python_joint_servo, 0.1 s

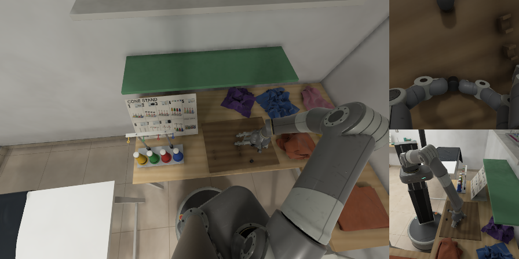R joints -22 65 15 98 -38 25 -77, 488 308 16, -2 3 -100, -64 77 4, 15, tips 0 -22 157, 30 109 169, 0 16 159, -30 110 168. Torso joints 929. Base. Head 59 64. Camera -28 210 976, 23 37 -90, 86 -52 0
arm.servo_j([-0.392, 1.132, 0.259, 1.706, -0.665, 0.436, -1.346])
arm.gripper.move(0.015)
arm.move_thumb(0.000, -0.022, 0.157)
arm.move_index(0.030, 0.109, 0.169)
arm.move_middle(0.000, 0.016, 0.159)
arm.move_ring(-0.030, 0.110, 0.168)
torso.move(0.929)
base.move(0.000, 0.000, 0.000)
head.move(1.028, 1.118)

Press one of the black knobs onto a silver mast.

arm.servo_j([-0.395, 1.133, 0.255, 1.705, -0.666, 0.434, -1.343])
arm.gripper.move(0.000)
arm.move_thumb(0.000, -0.017, 0.156)
arm.move_index(0.030, 0.108, 0.170)
arm.move_middle(0.000, 0.010, 0.156)
arm.move_ring(-0.030, 0.102, 0.173)
head.move(1.025, 1.118)
